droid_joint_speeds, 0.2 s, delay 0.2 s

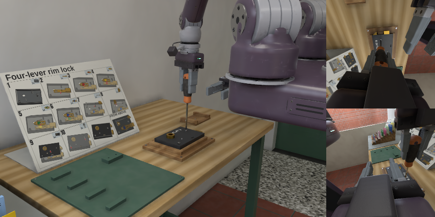R joints 35 64 17 116 -112 -76 -19, 309 -117 179, 17 98 -11, 99 -17 3, 50. L joints -40 36 26 77 -1 41 -65, 409 -98 181, 0 2 -100, -96 27 1, 32. Torso joints 840. Base. Camera -158 789 424, 58 -76 -29, -79 -61 1

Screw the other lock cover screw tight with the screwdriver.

[0.00, 0.00, 0.00, 0.00, 0.00, 0.00, 0.00, 0.47, 0.03, 0.00, 0.00, 0.00, 0.03, -0.01, -2.15, 0.77, 0.000, 0.000, 0.000, 0.00]
